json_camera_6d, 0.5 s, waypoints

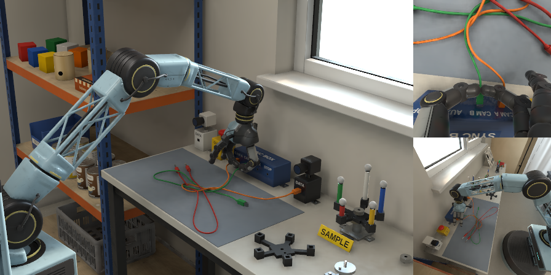R 109 104 2213, -8 90 42, -70 -35 63, 0, tips 0 -15 158, 30 98 174, 0 7 159, -30 99 175. Camera 1688, 0 -93 -37
{"arm": {"position": [0.109, 0.104, 2.213], "rotation": [-0.714, 0.246, -0.655, -0.695, -0.355, 0.625], "gripper": 0.000, "thumb": [0.000, -0.015, 0.158], "index": [0.030, 0.098, 0.174], "middle": [0.000, 0.007, 0.159], "ring": [-0.030, 0.099, 0.175]}}

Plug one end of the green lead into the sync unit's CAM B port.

{"arm": {"position": [0.120, 0.100, 2.224], "rotation": [-0.712, 0.248, -0.656, -0.697, -0.353, 0.624], "gripper": 0.000, "thumb": [0.000, -0.004, 0.151], "index": [0.030, 0.095, 0.176], "middle": [0.000, -0.010, 0.149], "ring": [-0.030, 0.095, 0.177]}}
